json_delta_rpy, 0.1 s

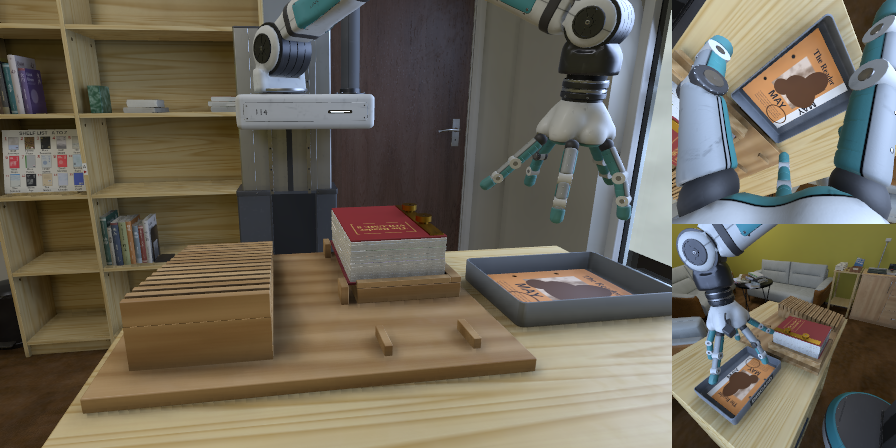R 573 443 162, -13 0 -99, 99 3 -13, 158, tips 0 -91 146, 112 -36 130, 52 72 147, -53 72 147, -111 -36 131. Base. Camera 1215 16 303, -96 10 -26, 10 99 -1

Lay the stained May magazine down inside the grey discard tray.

{"arm": {"position": {"x": -12.9, "y": -0.6, "z": 10.9}, "rotation": {"roll": 0.0, "pitch": -1.8, "yaw": 0.0}}}
